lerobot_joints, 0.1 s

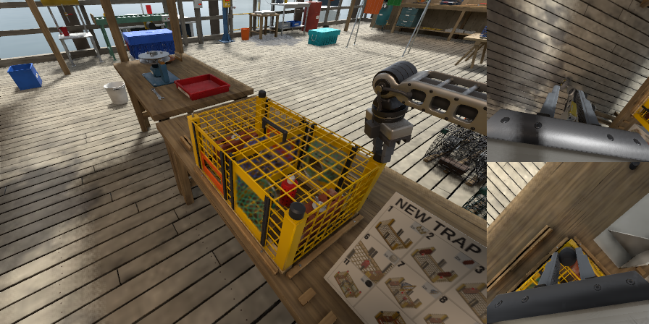R joints 82 62 -83 75 -109 95 111, 481 -491 992, -4 -29 -96, -99 15 0, 30. L joints 99 97 -85 125 -83 102 59, 289 400 1069, 0 0 -100, 50 -87 0, 32. Torso joints 462. Base. Head -13 40. Camera 123 -19 1345, 75 -17 -64, -23 -97 0
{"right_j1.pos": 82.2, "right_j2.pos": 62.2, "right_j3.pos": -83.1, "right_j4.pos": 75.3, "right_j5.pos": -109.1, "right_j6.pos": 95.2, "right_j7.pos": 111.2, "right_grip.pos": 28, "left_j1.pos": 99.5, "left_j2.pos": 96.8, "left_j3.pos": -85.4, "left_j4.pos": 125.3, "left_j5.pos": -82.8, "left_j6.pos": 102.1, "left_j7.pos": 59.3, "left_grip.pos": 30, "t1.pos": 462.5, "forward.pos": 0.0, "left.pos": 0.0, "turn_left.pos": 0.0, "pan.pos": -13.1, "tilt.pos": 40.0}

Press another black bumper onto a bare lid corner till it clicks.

{"right_j1.pos": 82.2, "right_j2.pos": 62.3, "right_j3.pos": -83.1, "right_j4.pos": 75.4, "right_j5.pos": -109.1, "right_j6.pos": 95.3, "right_j7.pos": 111.2, "right_grip.pos": 0, "left_j1.pos": 99.4, "left_j2.pos": 96.8, "left_j3.pos": -85.4, "left_j4.pos": 125.3, "left_j5.pos": -82.8, "left_j6.pos": 102.0, "left_j7.pos": 59.3, "left_grip.pos": 30, "t1.pos": 462.5, "forward.pos": 0.1, "left.pos": 0.1, "turn_left.pos": 0.0, "pan.pos": -13.0, "tilt.pos": 40.0}
